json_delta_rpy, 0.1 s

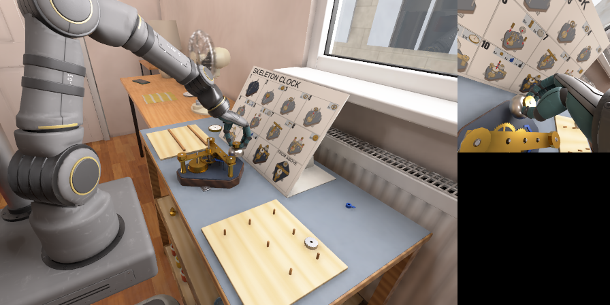R 481 121 91, -1 1 -100, 89 -45 -2, 18, tips 14 24 104, 20 55 106, 5 54 106. Base. Camera 154 -435 428, 41 76 -50, 88 -47 1

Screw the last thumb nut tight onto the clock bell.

{"arm": {"position": {"x": -0.8, "y": 0.1, "z": 0.2}, "rotation": {"roll": -0.1, "pitch": -0.2, "yaw": -10.9}, "grip": 0.04}}
